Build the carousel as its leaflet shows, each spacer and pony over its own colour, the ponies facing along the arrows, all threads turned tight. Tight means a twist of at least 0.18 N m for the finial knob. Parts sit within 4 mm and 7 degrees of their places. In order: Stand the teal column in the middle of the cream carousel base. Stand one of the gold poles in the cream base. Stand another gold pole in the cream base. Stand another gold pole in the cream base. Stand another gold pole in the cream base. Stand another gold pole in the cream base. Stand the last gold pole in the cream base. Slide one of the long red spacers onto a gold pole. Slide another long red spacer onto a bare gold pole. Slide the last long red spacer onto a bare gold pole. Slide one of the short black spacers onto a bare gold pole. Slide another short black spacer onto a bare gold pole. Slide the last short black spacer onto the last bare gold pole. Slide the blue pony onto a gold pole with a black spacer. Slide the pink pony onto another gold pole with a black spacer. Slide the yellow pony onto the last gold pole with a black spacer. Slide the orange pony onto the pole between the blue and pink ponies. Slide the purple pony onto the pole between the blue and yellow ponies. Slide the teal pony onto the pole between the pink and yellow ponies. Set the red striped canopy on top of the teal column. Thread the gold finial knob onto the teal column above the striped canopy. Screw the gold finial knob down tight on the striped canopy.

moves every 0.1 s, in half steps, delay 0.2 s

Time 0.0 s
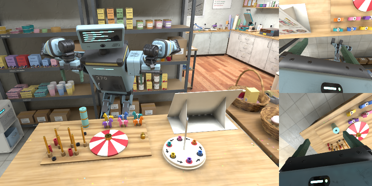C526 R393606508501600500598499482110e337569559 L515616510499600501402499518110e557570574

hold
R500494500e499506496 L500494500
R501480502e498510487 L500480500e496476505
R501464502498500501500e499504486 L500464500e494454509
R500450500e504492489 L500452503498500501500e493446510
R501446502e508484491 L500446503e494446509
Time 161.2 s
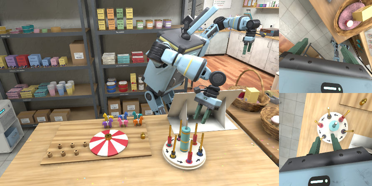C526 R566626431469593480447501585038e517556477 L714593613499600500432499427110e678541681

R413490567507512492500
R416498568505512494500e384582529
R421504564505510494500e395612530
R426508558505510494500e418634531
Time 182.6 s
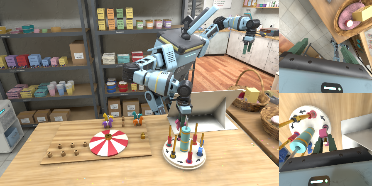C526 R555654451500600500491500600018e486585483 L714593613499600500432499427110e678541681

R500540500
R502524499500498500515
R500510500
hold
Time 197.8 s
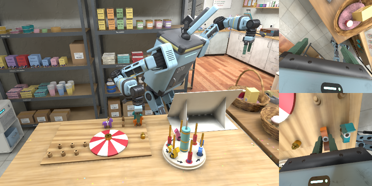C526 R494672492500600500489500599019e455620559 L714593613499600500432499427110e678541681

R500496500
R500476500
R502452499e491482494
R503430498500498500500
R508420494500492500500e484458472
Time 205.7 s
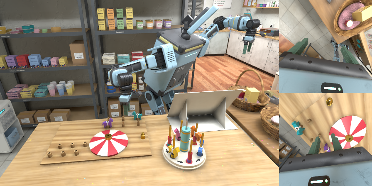C526 R473648477501600500486500401037e451607550 L713593613499600500432499427110e678541681

R410532530500478500500
R411538531500478500500e505508544
R419542528500480500500e508520531
R444546519500486500500e508522521
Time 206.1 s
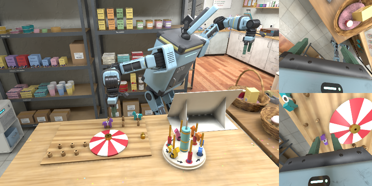C526 R453655484500600500503500400037e451608561 L714593613499600500432499427110e678541681

R468546511e507518512
R488540504500498503500
R498532501
R500528500
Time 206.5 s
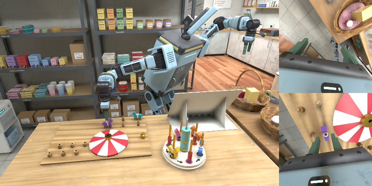C526 R444664487501600500509500400037e452611564 L713593613499600500432499427110e678541681

R500528500
R500524500
R500520500
hold
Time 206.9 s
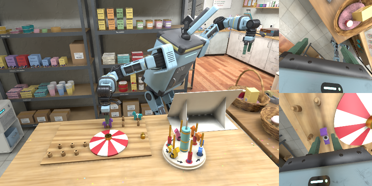C526 R444671487500600500509500400037e453614564 L714593613499600500432499427110e678541681

hold
R500500500
hold
R500500500500500500492
R499502498500498500500
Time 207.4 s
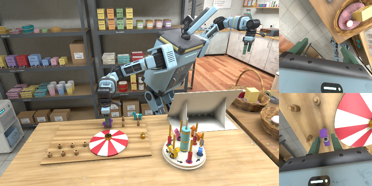C526 R444672487500600500509500400037e454614564 L714593613499600500432499427110e678541681

R499502498500498500465
hold
hold
hold
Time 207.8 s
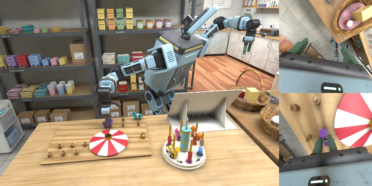C526 R444672487500600500510500401018e453614564 L714593613499600500432499427110e678541681

R500496500
R500478500
R500454500
R502434499e492476496
R508426494e492478493
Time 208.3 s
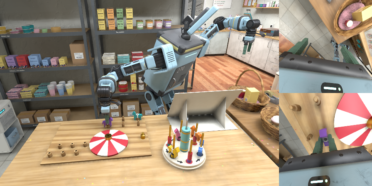C526 R444667487499600500510500400018e453612564 L713593613499600500432499427110e678541681

R530432480
R551444465
R570452453
R578458447
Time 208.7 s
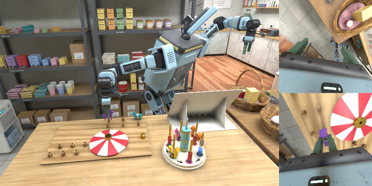C526 R450652483500600500510500401018e451607559 L713593613499600500432499427110e678541681

R583462443
R584466445
R584470445
R585472444
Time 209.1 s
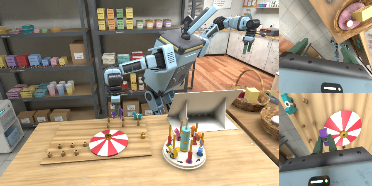C526 R468644471500600500510500400018e451604544 L714593613499600500432499427110e678541681

R587472443
R587474443
R584476442
R584476442
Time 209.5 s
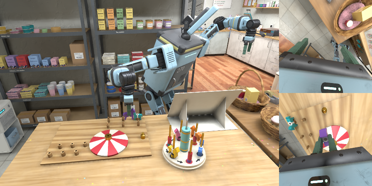C526 R487638458500600500510501401018e454601525 L714593613499600500432499427110e678541681

R587478443
R587480443
R587480443
R586480441
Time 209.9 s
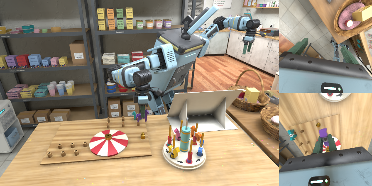C526 R506633446500600501510501401018e463595507 L714593613499600500432499427110e678541681

R587484443
R587486443
R587486443
R589488442
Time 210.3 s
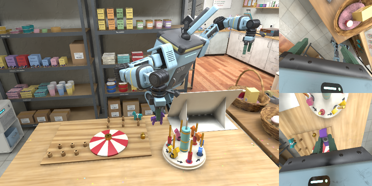C526 R525629433500600501510501401018e476587491 L714593613499600500432499427110e678541681

R589492442
R589496442
R586502441
R581508445497500500500
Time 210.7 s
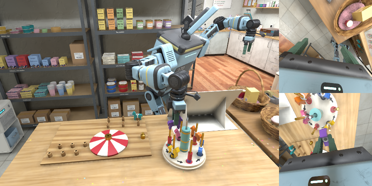C526 R545627420500600501510501401018e496579478 L714593613499600500432499427110e678541681

R560524460
R535540477
R512544489
R500538497
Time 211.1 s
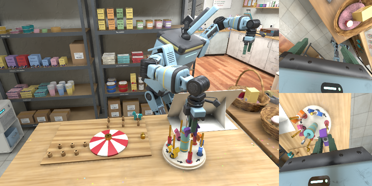C526 R559632411500600500510500400018e512577473 L714593613499600500432499427110e678541681

R498522501
hold
hold
hold
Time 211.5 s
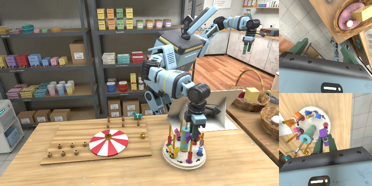C526 R559637411500600500510500400018e512578472 L714593613499600500432499427110e678541681

hold
R499504498
R499510498
R500512500
R502512499
R500512500e506492498
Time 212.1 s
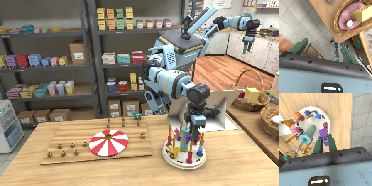C526 R559638411500600500510500400018e513579472 L714593613499600500432499427110e678541681

R500510500e503494500
R500508500500500500500
R498510501
hold
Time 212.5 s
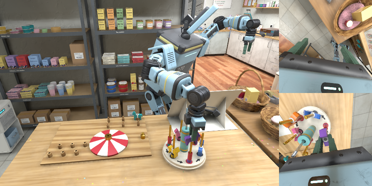C526 R559641411500600500510500400018e513578472 L714593613499600500432499427110e678540681

hold
hold
R502514499
R502528499e508500497
